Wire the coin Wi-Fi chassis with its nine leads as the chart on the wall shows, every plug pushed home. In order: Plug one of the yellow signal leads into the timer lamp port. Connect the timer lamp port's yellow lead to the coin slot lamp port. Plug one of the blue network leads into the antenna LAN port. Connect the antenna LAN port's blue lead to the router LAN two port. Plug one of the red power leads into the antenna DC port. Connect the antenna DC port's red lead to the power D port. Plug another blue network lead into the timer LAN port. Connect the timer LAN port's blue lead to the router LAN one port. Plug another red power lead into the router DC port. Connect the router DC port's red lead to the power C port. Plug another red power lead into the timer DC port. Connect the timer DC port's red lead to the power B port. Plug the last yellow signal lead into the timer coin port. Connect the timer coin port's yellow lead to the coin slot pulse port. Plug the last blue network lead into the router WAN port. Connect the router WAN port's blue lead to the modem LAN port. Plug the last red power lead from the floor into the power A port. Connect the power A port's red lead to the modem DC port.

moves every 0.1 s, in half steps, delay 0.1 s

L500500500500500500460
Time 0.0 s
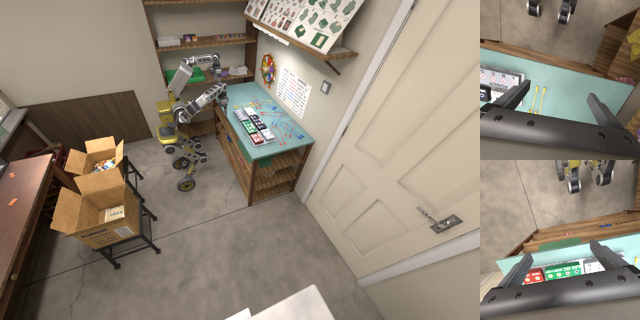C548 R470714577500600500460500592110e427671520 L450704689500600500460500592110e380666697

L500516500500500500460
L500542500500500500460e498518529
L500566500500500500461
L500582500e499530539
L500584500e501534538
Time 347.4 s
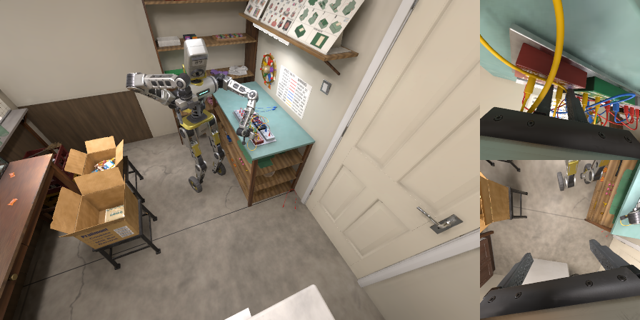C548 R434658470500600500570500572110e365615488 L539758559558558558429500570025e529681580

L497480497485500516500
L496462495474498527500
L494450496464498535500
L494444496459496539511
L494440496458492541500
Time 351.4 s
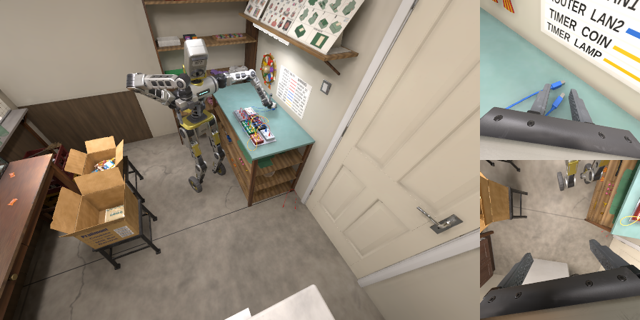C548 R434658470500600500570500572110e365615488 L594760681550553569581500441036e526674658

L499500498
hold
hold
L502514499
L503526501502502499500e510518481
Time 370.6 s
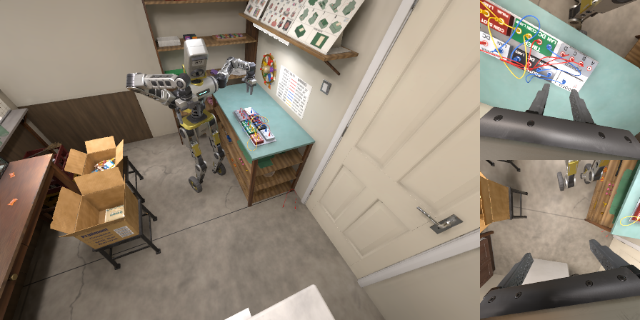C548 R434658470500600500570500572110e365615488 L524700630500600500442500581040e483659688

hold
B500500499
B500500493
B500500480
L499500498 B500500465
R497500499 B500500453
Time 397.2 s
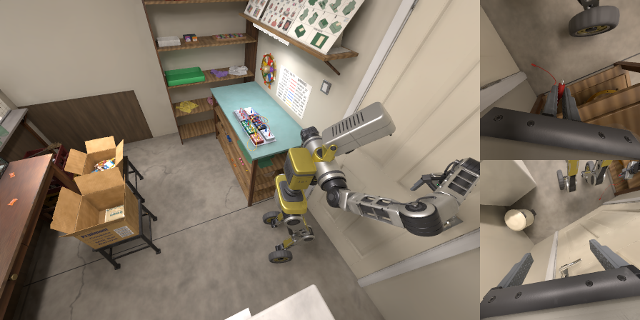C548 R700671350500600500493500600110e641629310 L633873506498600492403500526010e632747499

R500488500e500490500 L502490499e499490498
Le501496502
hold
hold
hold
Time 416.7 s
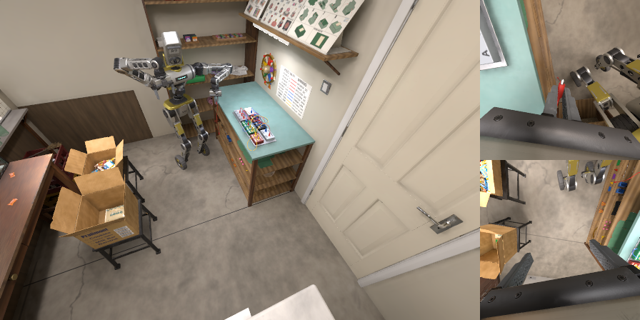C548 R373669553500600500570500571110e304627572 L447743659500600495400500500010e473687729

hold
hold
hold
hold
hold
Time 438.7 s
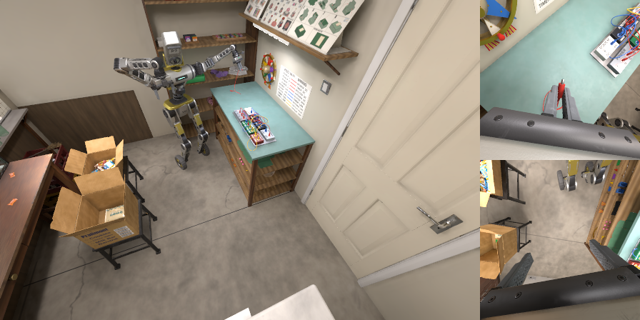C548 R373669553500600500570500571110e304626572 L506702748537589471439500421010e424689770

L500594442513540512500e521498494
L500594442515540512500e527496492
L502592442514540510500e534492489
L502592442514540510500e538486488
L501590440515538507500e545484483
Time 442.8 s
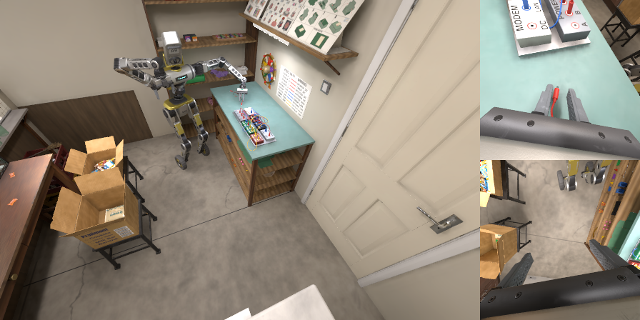C548 R373669553500600500570500571110e304626572 L508761700492577436401500512028e454681755

L504512499526506497500
L504518499525504497500
L504522499514502497500
L502524499506502498500
L498520501
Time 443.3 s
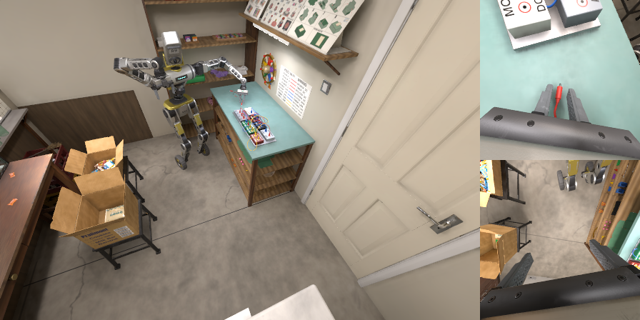C548 R373669553500600500570500571110e304626572 L509765700493589454401500516028e457681753

L500512500
L500508500
hold
hold
L500500500498500501471
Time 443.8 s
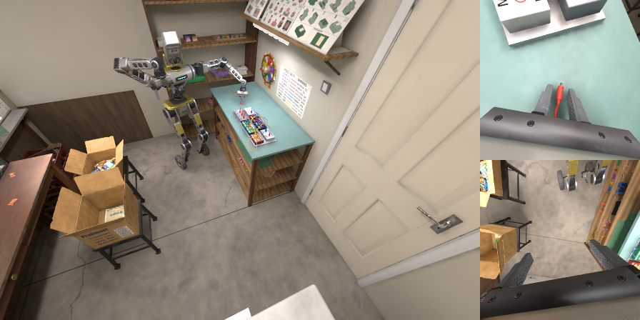C548 R373669553500600500570500571110e304626572 L509768700493589455401500517028e458681751

hold
hold
hold
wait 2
L499468498502500499500
L499434496504504500500
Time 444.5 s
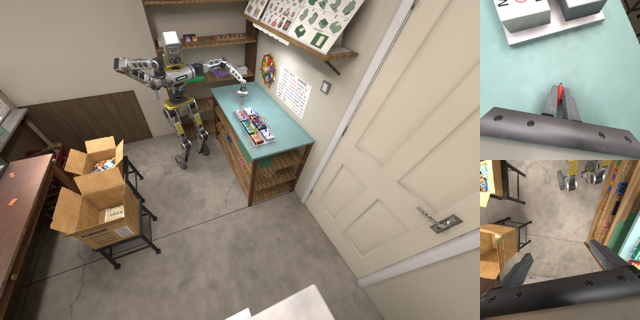C548 R373669553500600500570500571110e304626572 L509768700492589454401500517010e459681751

L496412489511510500500
L495402481518516497500
L494396472525520493500
L491398465531526491500
L488414451536532489500
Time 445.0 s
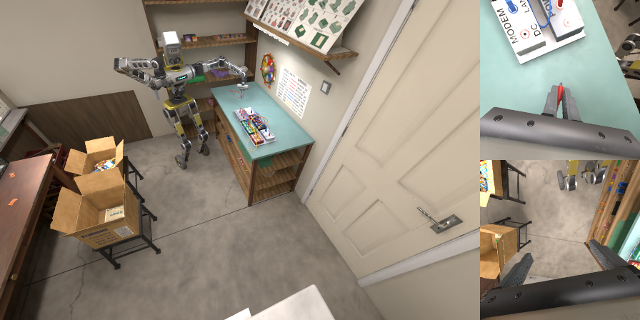C548 R373669553500600500570500571110e304626572 L508744696491594467404500528010e455680754

L486436439541538483500
L484460433541540478500
L485476431540538476500
L486490428537538473500
L486500428536540470500
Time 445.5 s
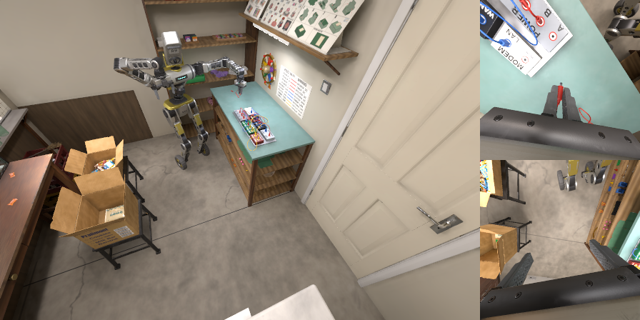C548 R373669553500600500570500571110e304626572 L504728678507599509421500562010e470676735

L485508431532540467500
L486516433530540465500
L488534440527538464500
L491554448523538464500
L495574463516530468500e512522440
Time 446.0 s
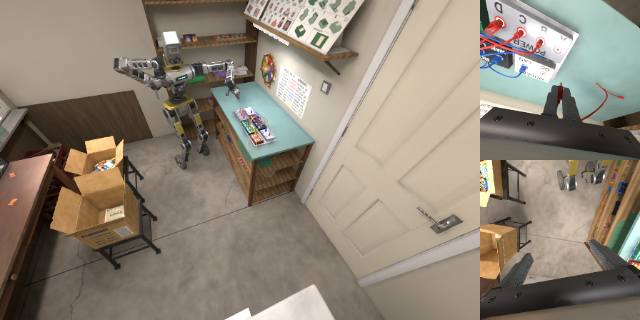C548 R373669553500600500570500571110e304626572 L501732661542587527446500584010e477676718

L498586477511520477500
L500578489504512488500
L499560498
L498534501
L500512500
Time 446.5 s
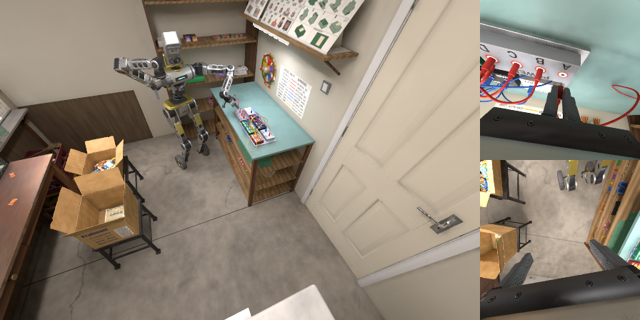C548 R373669553500600500570500571110e304626572 L500752655561575525462500592010e479684707

hold
hold
hold
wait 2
L500504500501500497500
L498506501503500497500
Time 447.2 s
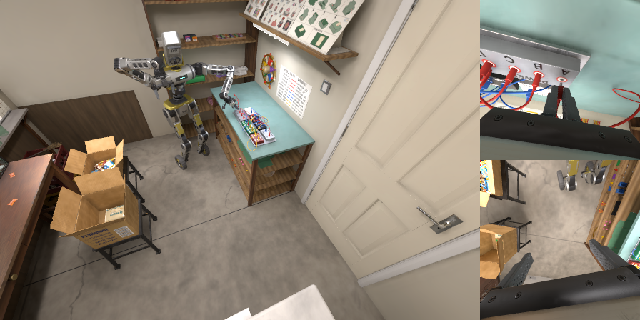C548 R373669553500600500570500571110e304627572 L500754655561575525462500592010e479684707

L498506501
L500506500
L500510500
L500512500
hold
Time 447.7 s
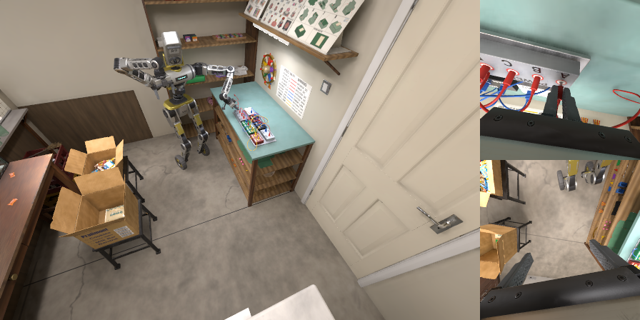C548 R373669553500600500570500571110e304626572 L500756655562574526462500592010e479685705

hold
L497506499
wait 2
L497510499
L497516499499502503500
L497522499
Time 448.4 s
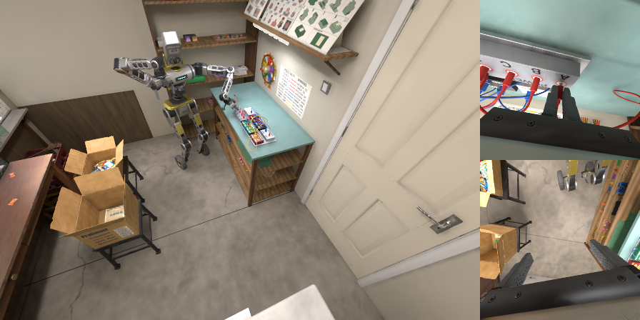C548 R373669554500600500570500571110e304626572 L500757655563573526462500592010e479686705

L497522499
L497522499
L497514499
L497508499
L497504499
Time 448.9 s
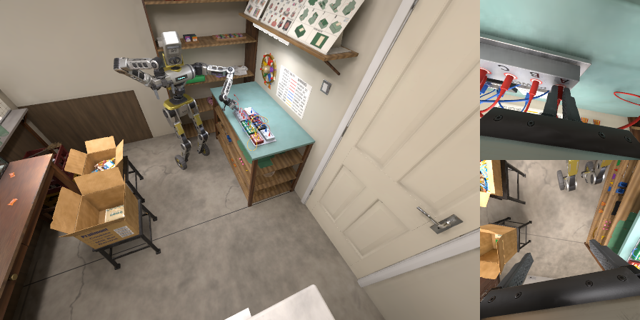C548 R373669554500600500570500571110e304627572 L500758655563573526462500592010e479687704

L497502499
hold
hold
L497502499499500503515
hold
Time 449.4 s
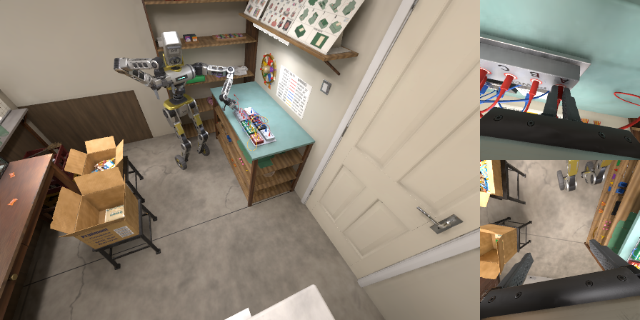C548 R373669553500600500570500571110e304627572 L500758655563574526462500593010e479686705

hold
hold
L500484500495500510500
L497456499488500530500
L492430501479494548500
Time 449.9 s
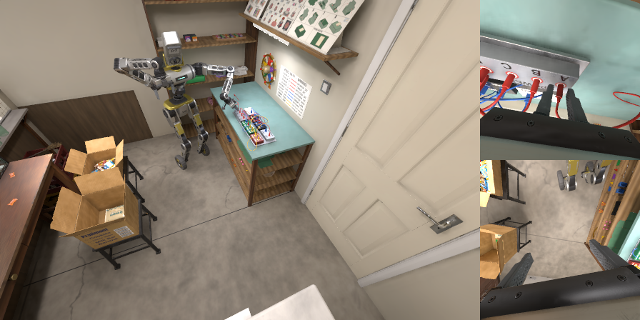C548 R373669553500600500570500571110e304627572 L500756655557579524462500593025e479685707

L488414502473484559500
L489418504470468556503
L491438510470446545500
L492460520476430532500
L495478525482422520500
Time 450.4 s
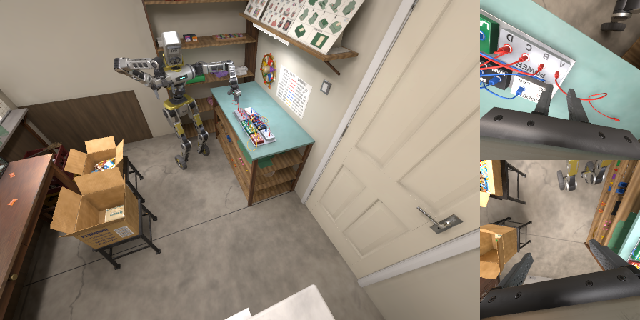C548 R373669553500600500570500571110e304627572 L497736657510599508435501576028e476677722

L497488531483420513500
L496492540485418510500
L495494551483418506500
L497496556484418502500
L497496561483420500500
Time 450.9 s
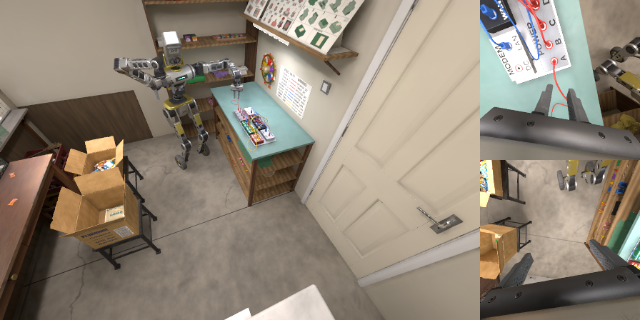C548 R373669553500600500570500571110e304627572 L496733668499600493400500508028e470678736

L496498563482420498500
L497498567483418495500
Re500500500 L496498570485418493500e427508568
L497500573488418490500e424512560
L498500575489418487500e423510552
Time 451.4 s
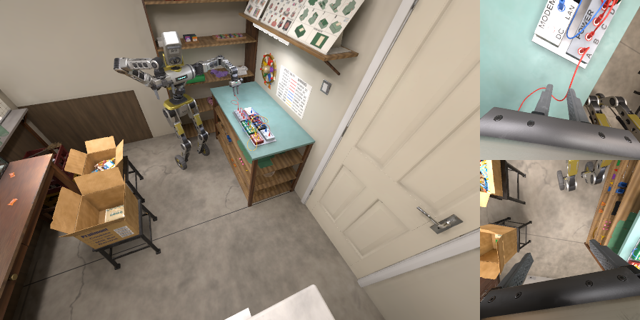C548 R373669553500600500570500571110e304627572 L495732687515597481424499435028e452679757

L497500578491418486500e425504545
L496500581493420486500e430502535
L496500581496420484500e438504527
L498500580500418483500e452502520
L498502580502418482500e464504513
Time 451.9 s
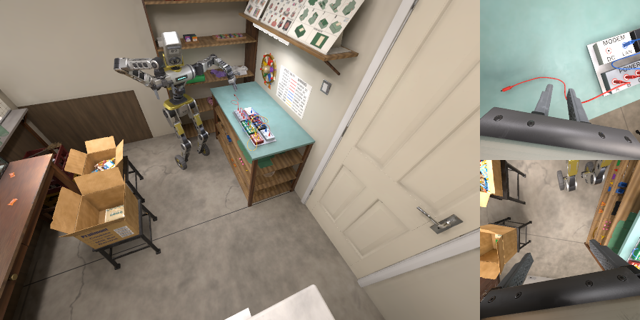C548 R373669553500600500570500571110e304627572 L494732709539592496492499400028e432681769

L496504581504418482500e481500505
L495506579506418483500e496498501
L494506577510418486500e515502494
L493508573512418487500
L492512571515418488500
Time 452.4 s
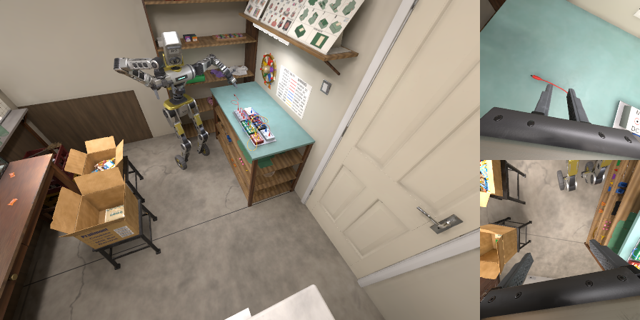C548 R373669553500600500570500571110e304627572 L493733730541584535565500424028e428681770

L493516567516418492500
L493518560517418494500
L490526548519418495500
L490538536520418497500
L492552524520422501500
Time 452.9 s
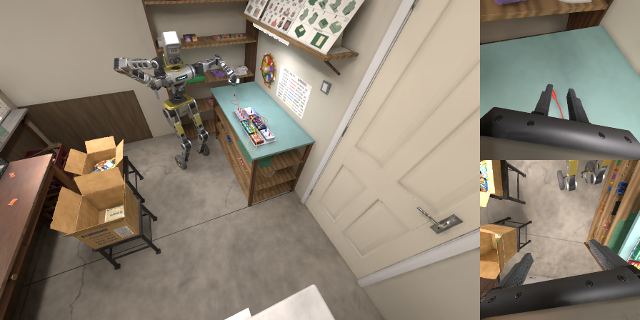C548 R373669553500600500570500571110e304626572 L490739747505573568600501492028e442680764

L494566517517426505500
L495576510511442502500
L497582503506470500500
L498564501502490499500
L500528500
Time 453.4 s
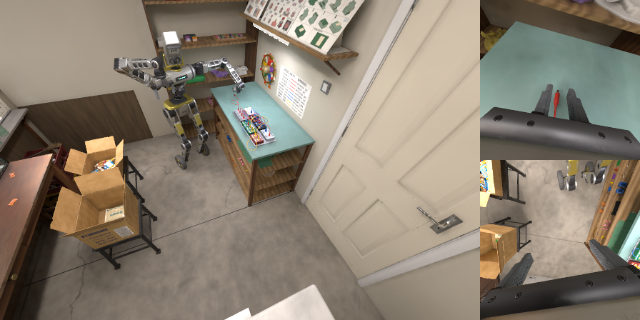C548 R373669553500600500570500571110e304626572 L489760750467564570591501542028e462681748

L500506500
hold
hold
hold
L502514499500498500500
L502526499499498498500
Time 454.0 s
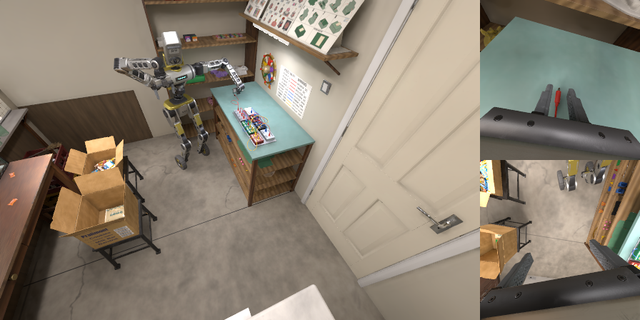C548 R373669553500600500570500571110e304626572 L489761750467564569591501542028e462682748

L500528500
L500526500
L500520500
L500512500
L500508500
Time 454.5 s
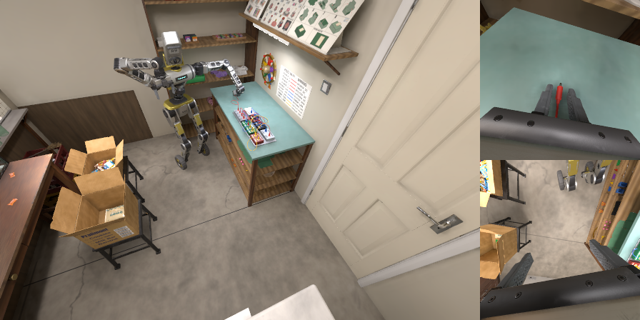C548 R373669553500600500570500571110e304626572 L489767750467565569590500543028e464683744

hold
hold
L500500500500500500471
hold
hold
